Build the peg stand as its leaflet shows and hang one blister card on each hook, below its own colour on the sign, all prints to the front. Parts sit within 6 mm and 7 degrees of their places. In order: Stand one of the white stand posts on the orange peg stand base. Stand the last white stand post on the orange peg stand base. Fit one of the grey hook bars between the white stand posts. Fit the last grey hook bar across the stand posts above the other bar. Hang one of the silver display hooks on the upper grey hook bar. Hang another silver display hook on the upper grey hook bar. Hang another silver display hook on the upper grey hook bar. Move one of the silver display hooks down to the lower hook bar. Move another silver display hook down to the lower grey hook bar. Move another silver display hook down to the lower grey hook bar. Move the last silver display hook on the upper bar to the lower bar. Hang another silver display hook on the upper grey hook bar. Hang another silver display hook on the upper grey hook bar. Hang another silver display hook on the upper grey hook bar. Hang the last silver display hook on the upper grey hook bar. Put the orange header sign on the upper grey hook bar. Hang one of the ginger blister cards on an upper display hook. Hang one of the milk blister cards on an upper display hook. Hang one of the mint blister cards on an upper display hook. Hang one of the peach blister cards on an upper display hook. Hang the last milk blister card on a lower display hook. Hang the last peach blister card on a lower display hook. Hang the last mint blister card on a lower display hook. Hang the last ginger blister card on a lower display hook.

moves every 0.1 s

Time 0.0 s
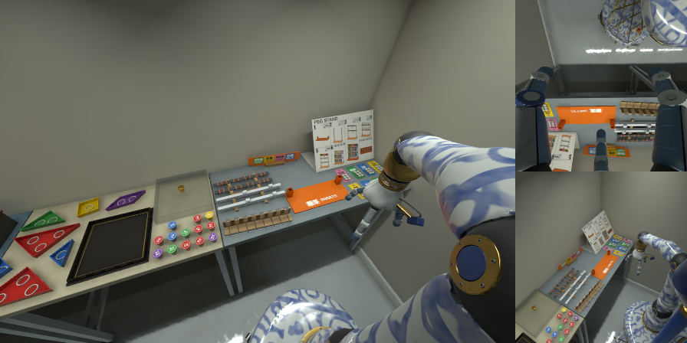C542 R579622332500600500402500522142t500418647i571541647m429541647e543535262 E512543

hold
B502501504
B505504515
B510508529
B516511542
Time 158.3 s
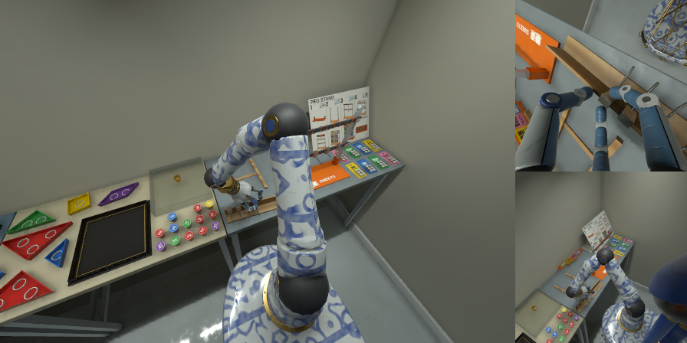C548 R494674365552584518420555474029t500477646i520511647m480511647e511558336 E478548

hold
Rt500503500i497498500m503499500
Rt500505500i495497500m504497500
Rm504497500
Rt500505500i495497500m504497500
Rt500505500i496498500m505498500
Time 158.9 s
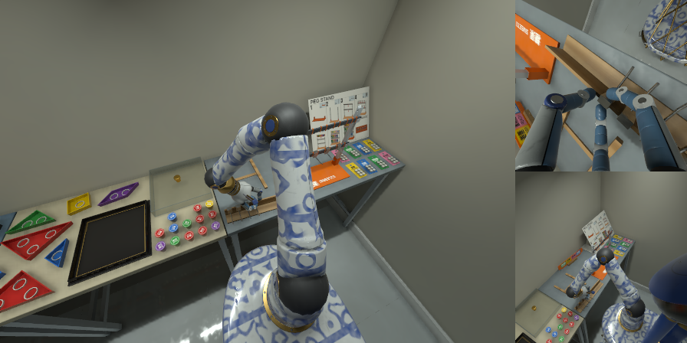C548 R495674365551584518420555474019t500482646i515509647m484509647e511558336 E478548

Rt500502499i496498498m503499498
Rt500503498i493496496m506497497
Rt500503498i492495495m506496496
Rt500504498i491495496m507496497
Rt500503499i493497497m506498498
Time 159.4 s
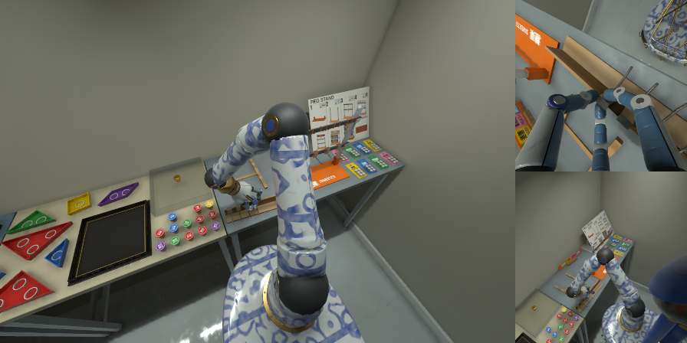C548 R495674365551584518420555474011t500487645i513506646m487506645e511558336 E478548

hold
Ri493498497
Rm506498497
hold
Ri492497496
Rm507498497
hold
R500498500t500503499
R500490500
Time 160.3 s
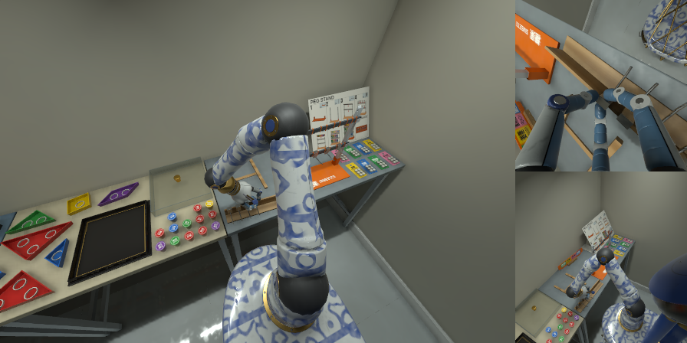C548 R494674365551584518420555474011t500487645i512506646m488506645e511558335 E478548

R500482500
R500479500e507489489
R500481500e507491491
R501489500
hold
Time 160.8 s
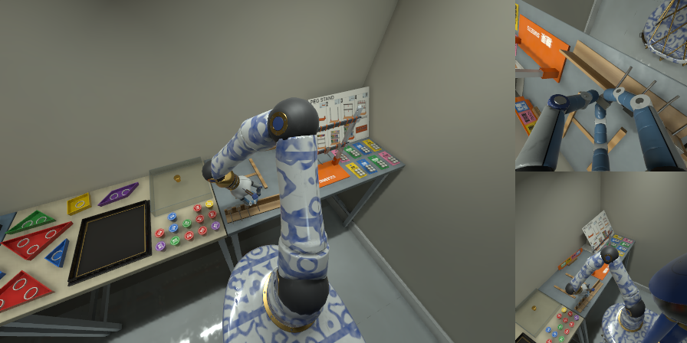C548 R494665365551584518420554474011t500487645i512506646m488506645e514553330 E478548

R500499500
Rt500502499i493498497m506499498
R502498501t500501499i494499497m505500498
R513491504497500500500
R525483507495501500500i494499498
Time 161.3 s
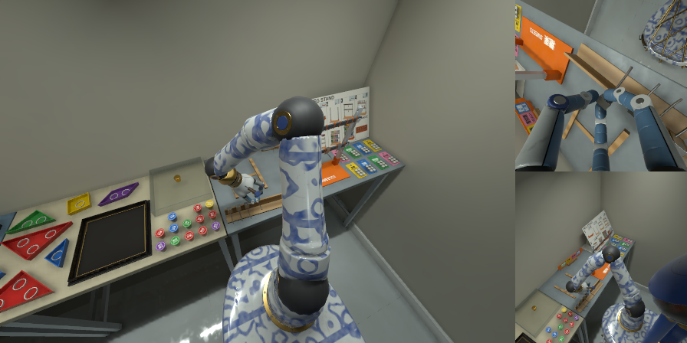C548 R498663366551584516420554473011t500487645i513506646m487506646e516552329 E478548

R536476510493501501500t500501500m505499498
R541472512492500501500
R544470512493500500500t500502499i492497496m506498497
R544470511494501500500t500503499m507498497e521489479
R544470511494501500500i491497496
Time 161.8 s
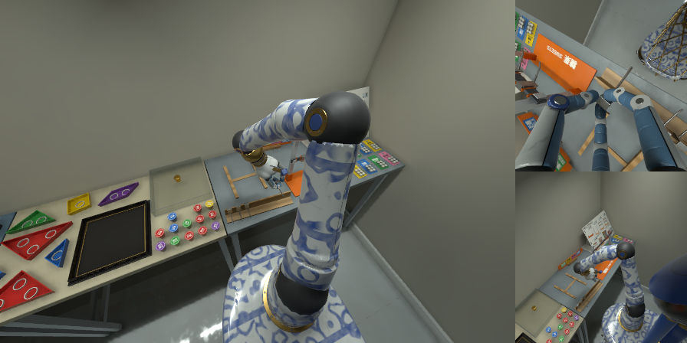C548 R521647372550587505419548467011t500487645i512506646m487506646e528544318 E478548

R545471511494500499500m508498497
R544472511496500499500
R544472512497500499500
R545472512497500499500
R545472513
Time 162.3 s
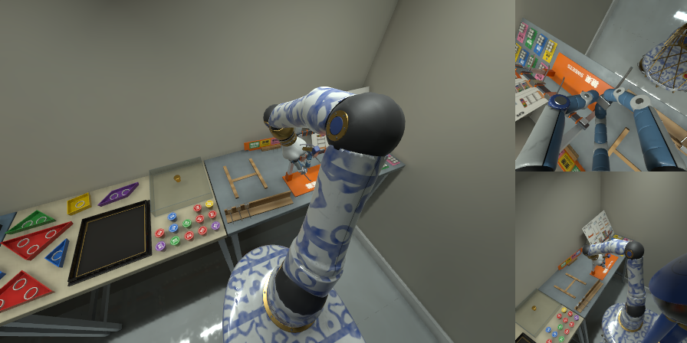C548 R545632378550587499419546464011t500488645i512506646m488506646e534541309 E478548

R544472514m508498496
R543473515e513501496
R543474517501499499500
R543474520502499499500
R541475523504499499500
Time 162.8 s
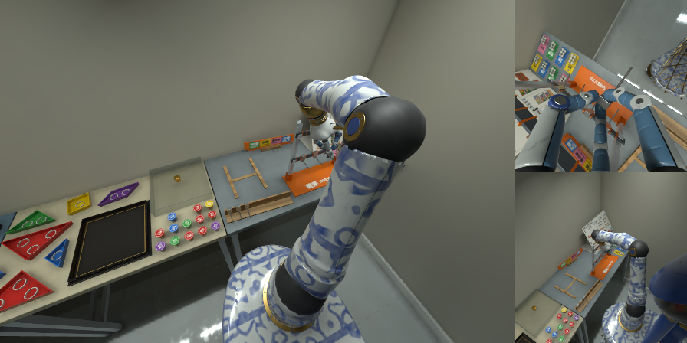C548 R568618388550587501420547464011t500488645i512506646m488506645e540542308 E478548

R540476527505498499500
R537477530506498499500
R535479534507498499500
R532480538507498499500
R528482541507497499500
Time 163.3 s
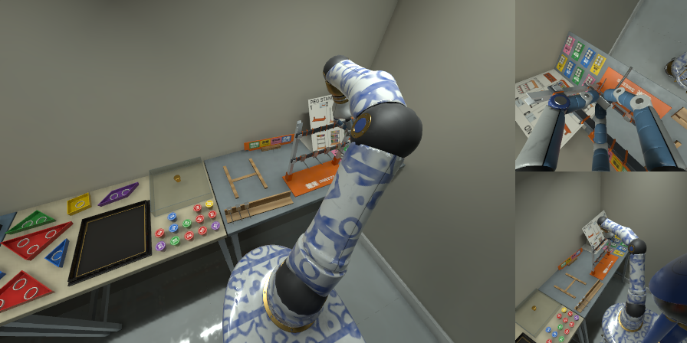C548 R588606405550586511421551466011t500488645i512506646m488506645e548548315 E478548

R523484541508497500500
R519487538508497500500
R513490530506498500500
R508494522504499499500
R503497512m508499497
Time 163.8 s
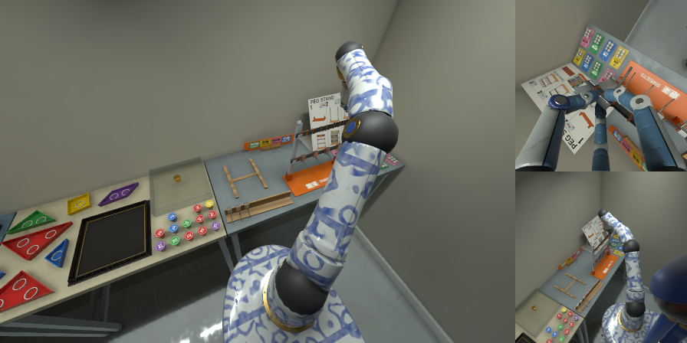C548 R596601421549585520422553468011t500488645i512506646m488506645e552559328 E478548

hold
R500499501t500500499i494498497m505500498
hold
hold
R499500500t500501500
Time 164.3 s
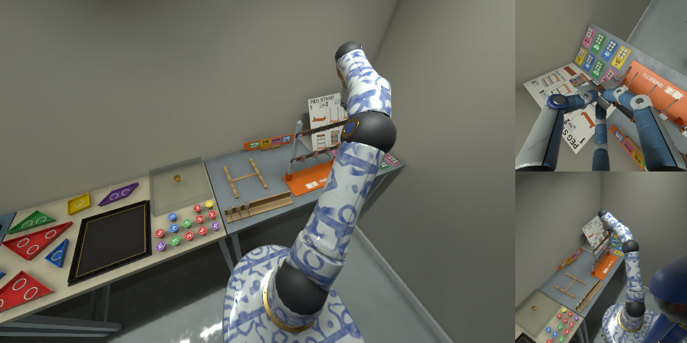C548 R596601422550584521422554469012t500487645i512506646m487507646e552559329 E478548

hold
hold
hold
R498505504500500501500
R497511508500500502500
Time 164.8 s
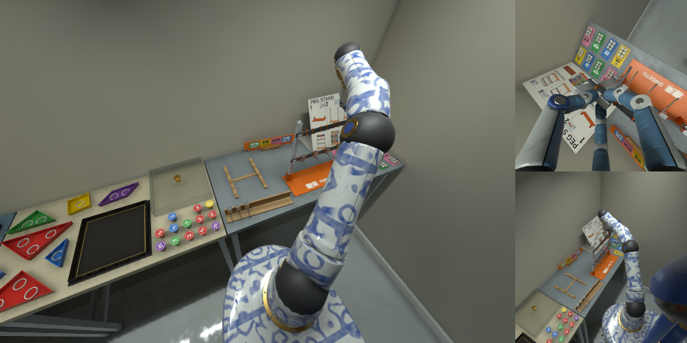C548 R596602423549585521421553469012t500487645i512506646m487507646e552560329 E478548

R498516507e505509506
R499517502500501501500e506505501
R500514498
R500510498
R501505499
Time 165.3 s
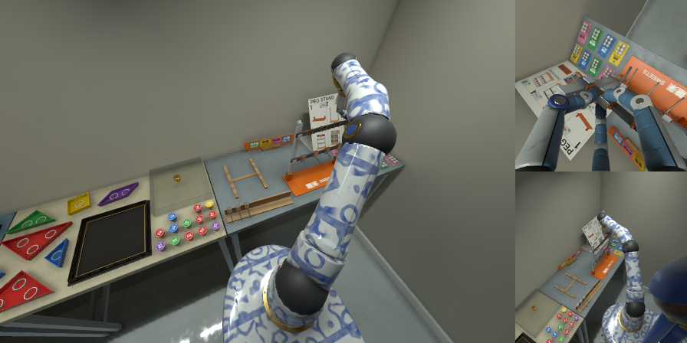C548 R595610424548585521420552469011t500487645i512506646m487507646e553562330 E478548

hold
Rm506499498
Rt500502499i493498496m507498497
Ri492498496m508498497
Rm508498496
Rt500502499i492497496
hold
R500501500i494498497m506499497
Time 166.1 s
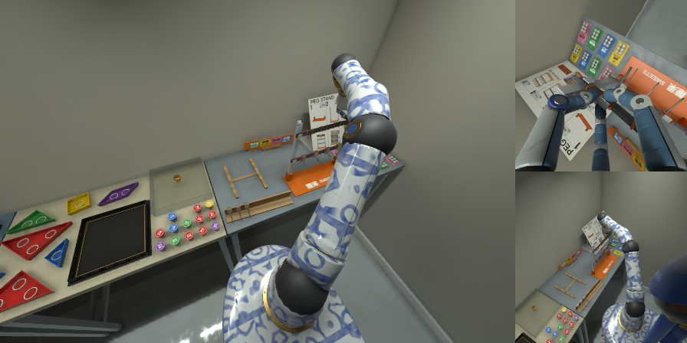C548 R595610424548585521420552469011t500487645i512506646m487506645e554562330 E478548

Rt500501500i498499499m502500499
Rt500499500i501500500m499500500
Rt500498500i501501500m499501500
Rt500498500i502501500m499501500
Rt500497500i502502500m498502500
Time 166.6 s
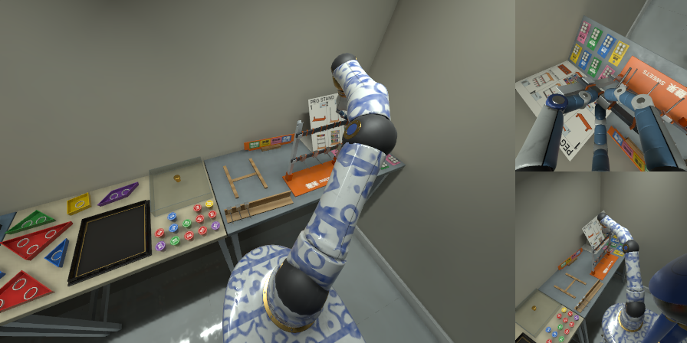C548 R595610424548585521420552469015t500486645i514507646m485507646e554562330 E478548

Rt500494501i505504500m495503500
Rt500492501i505504500m495503500
Rt500494501m496503501
Rt500497501
hold
Ri501501501
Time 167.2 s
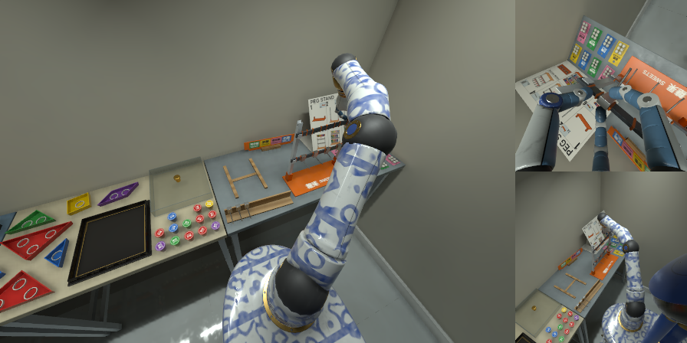C548 R595610424548585521420552469029t500477646i520511646m480511646e554562330 E478548

hold
hold
R500485499
R499471495499500500500
R493469481496501499500
R486476467492502498500
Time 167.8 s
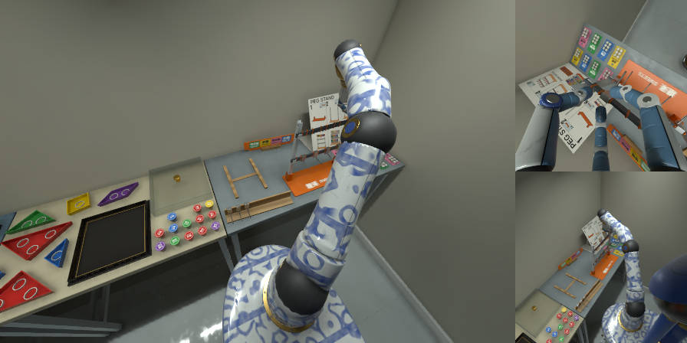C548 R594600418549585517421552468030t500477646i520512647m480511646e551559329 E478548

R478487458490502497500
R472498456489502498500
R468508458490502498500
R465515462491501499500
R464520465492501499500e488485481
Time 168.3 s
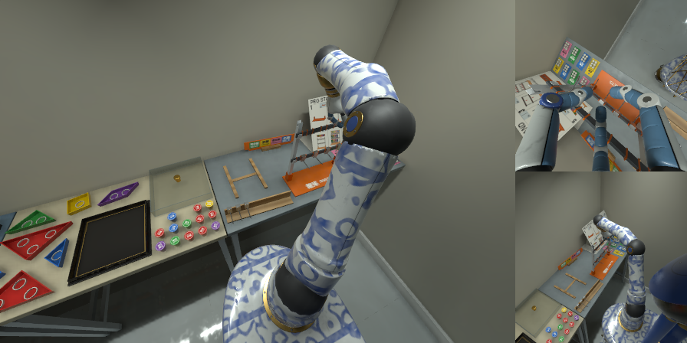C548 R577602397553585502422550461030t500477646i520512647m480511646e544546315 E478548

R463524468493501500500
R462527471494501500500
R460528473495501500500
R460529475496501501500
R461529476497501501500
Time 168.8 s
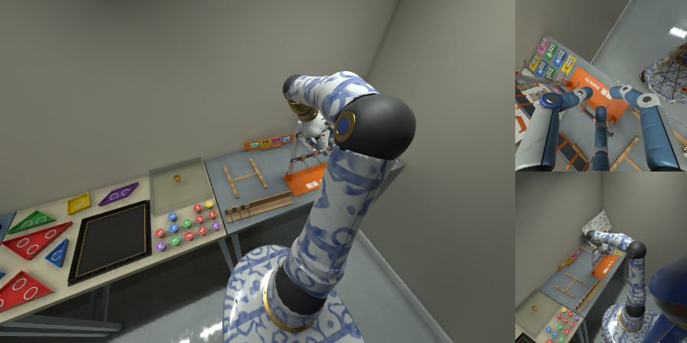C548 R557616382554584495422547458030t500477646i520512647m480511646e536541308 E478548

R460530478
R460531480
R460531482e495502507
R460531483
R459531484501500501500
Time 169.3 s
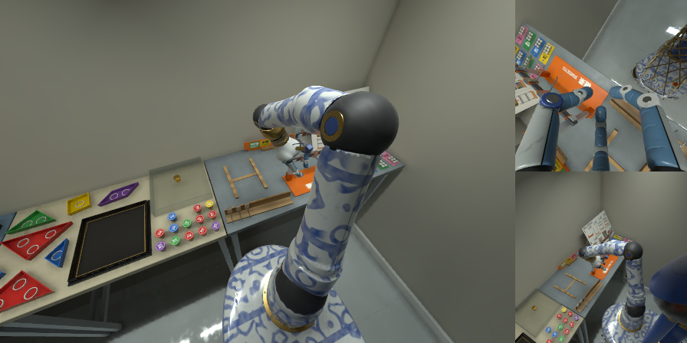C548 R537631372554584494422547458030t500477646i520512647m480511646e532541309 E478548

R458531486503500501500
R458531487504500501500
R458531488505500502500
R457530489506500502500
R456530491507500501500
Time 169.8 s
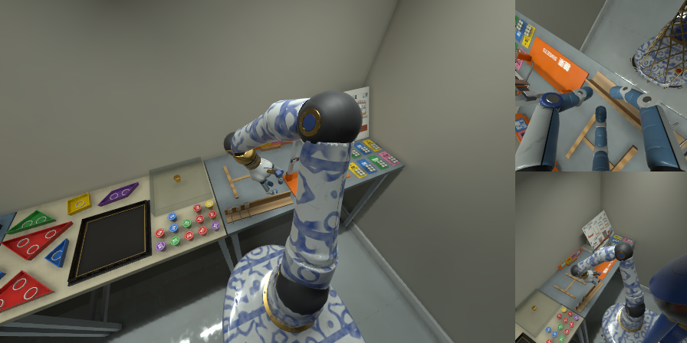C548 R511649365553585502422550463030t500477646i520512647m480511646e525544318 E478548

R456529493508501501500e482515525
R456529494509500502500
R458527495510500502500
R462523496510500502500
R471517498508500502500
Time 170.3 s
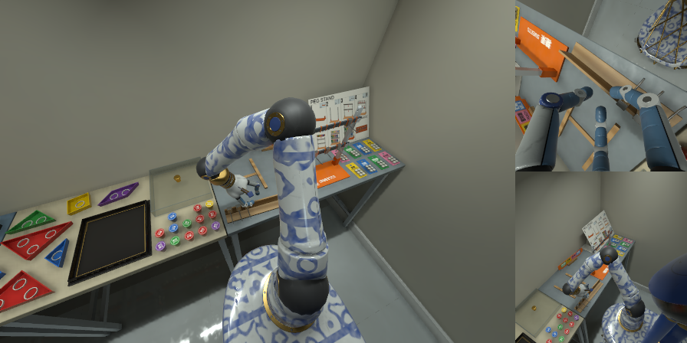C548 R490664363552584515421554472030t500477646i520512647m480511646e512553330 E478548

R480512499506500502500
R489506500
hold
hold
hold
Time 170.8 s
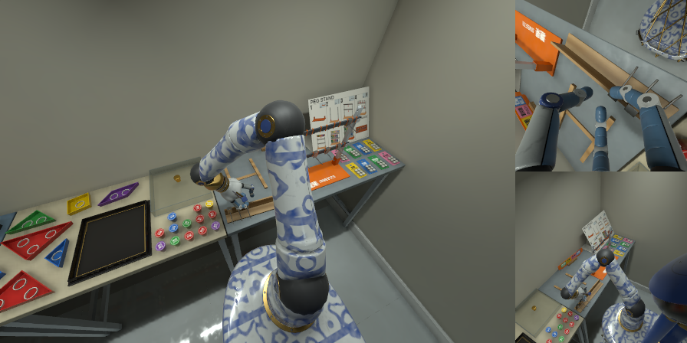C548 R486666363551584519420554474030t500477646i520512647m480511646e508555332 E478548

hold
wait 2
R500508499500500499500
R501516498499500499500
R500518498499499499500
R500515498
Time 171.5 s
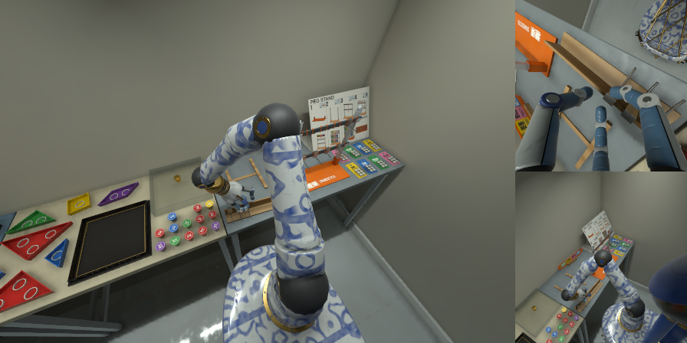C548 R486671362552583518421555473030t500477646i520512647m480511646e506558334 E478548

R500509499
hold
hold
Rt500502500i497498499m502499500
R500500500t500505500i495497500m504498500
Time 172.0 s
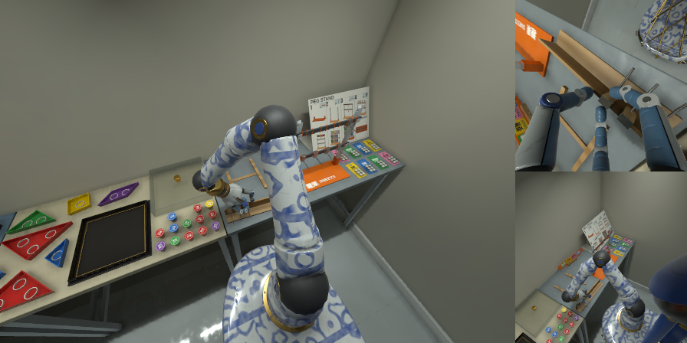C548 R486673362552583518421555473029t500478646i520512647m480511646e505560336 E478548

hold
Rt500505500i496497500m504498500
Rt500505500i495497500m504498500
Rm504498500
Rt500502499i497498498m503499499
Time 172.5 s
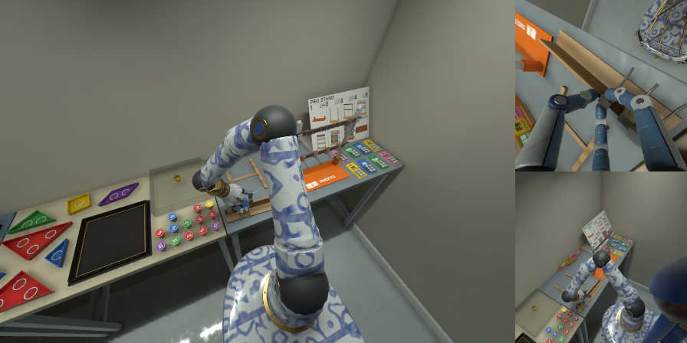C548 R486674362552583518421555473014t500486646i513507647m486508647e505560336 E478548

Rt500504498i493496496m506497497
Rt500505497i492495495m508496496
Ri492496496
hold
hold
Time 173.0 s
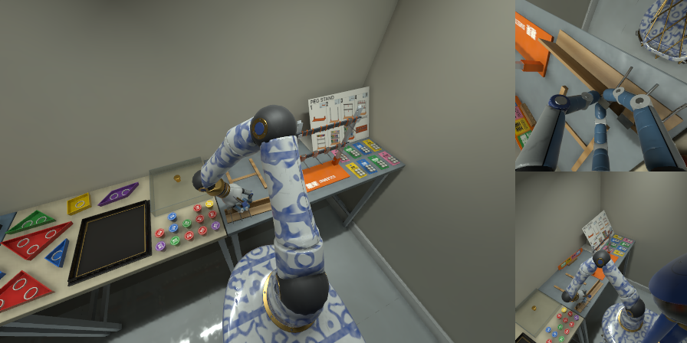C548 R486674362552583518421555473010t500489644i512505646m487506646e505560336 E478548

R500491500
R500481500e507491492
R500478500
R501481500i492498497
R500489500
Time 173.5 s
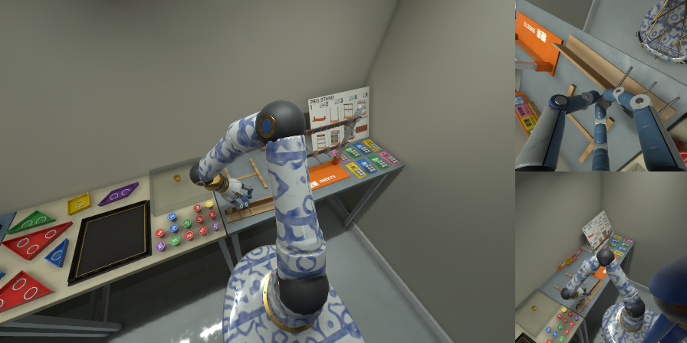C548 R486665362552584518421555473010t500489644i512505646m487506646e508555332 E478548

R500496500
hold
Rt500502500i492498496
hold
hold
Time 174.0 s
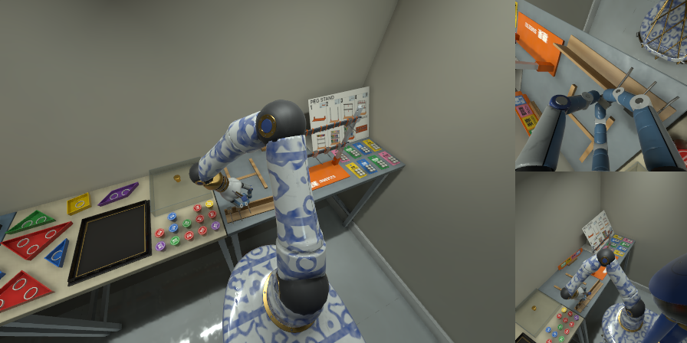C548 R486665362552583518421555473009t500489645i512505646m487506646e508555331 E478548

R511487505496501501500t500502499
R523474510492501502500m508498497
R533466513490501503500
R536464514490501503500m508498496
R539463515490500502500e529486480
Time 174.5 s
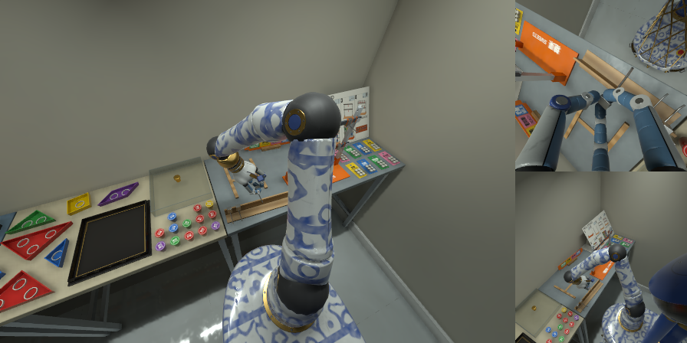C548 R500649368548588505418547467009t500489645i512505646m487506646e520547323 E478548

R541463514491499502500e526488480
R543465513492498502500e521489479
R544467512493498501500e517491480
R545468512494498501500e514493482
R546469512496497501500e513494483
